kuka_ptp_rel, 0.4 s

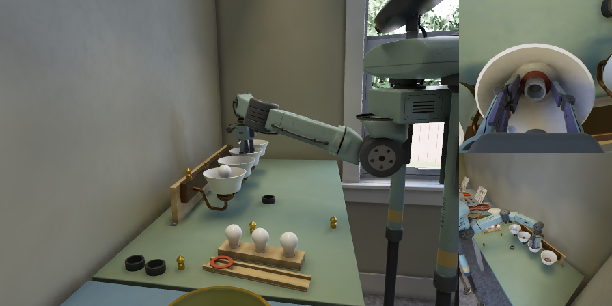R joints 19 108 94 72 72 92 -64, 574 -502 111, 0 0 -100, 44 90 0, 57. Torso joints 609. Base. Camera 645 953 454, 0 -98 -21, -100 1 -5

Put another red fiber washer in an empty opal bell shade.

PTP_REL {A1 0.08, A2 0.48, A3 -0.34, A4 -0.41, A5 -0.34, A6 0.57, A7 0.19}
GRIP(70.7)
